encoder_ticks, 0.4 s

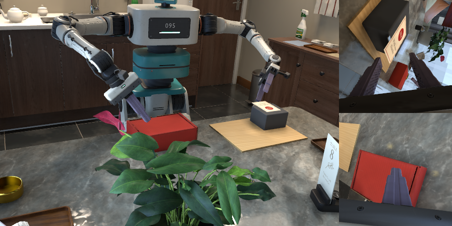R joints 99 53 -111 79 131 -56 1, 569 -224 133, 17 58 -80, 23 -81 -54, 0. L joints 105 114 -130 108 155 -41 15, 391 390 114, 67 -63 -40, 53 3 85, 63. Torso joints 302. Base. Camera 1671 -544 660, -86 32 -40, 33 94 5
3172,2651,791,2951,3537,1406,2058,0,3240,3347,574,3282,3811,1586,2220,63,302,0,0,2048

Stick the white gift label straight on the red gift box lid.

3172,2651,791,2951,3538,1406,2057,0,3265,3313,529,3287,3830,1631,2204,63,302,0,0,2048
